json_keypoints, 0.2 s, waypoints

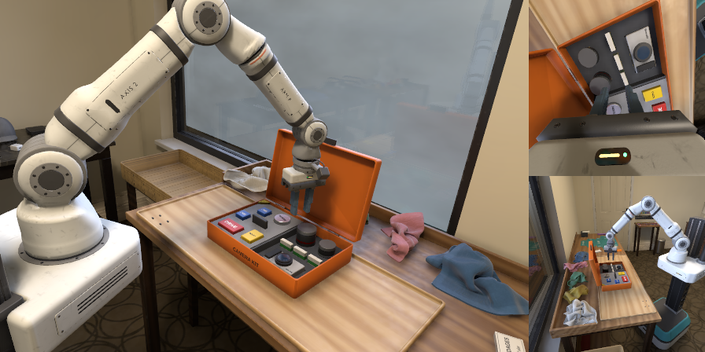R 485 -377 167, 1 2 -100, -76 65 0, 31. Camera -399 -601 645, 86 33 -39, 37 -93 5
{"arm": {"points": [483.1, -379.3, 286.9, 503.9, -393.5, 166.9, 465.3, -360.3, 167.1]}}

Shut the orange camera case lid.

{"arm": {"points": [508.9, -375.7, 334.6, 535.6, -408.9, 214.4, 489.3, -336.0, 215.0]}}
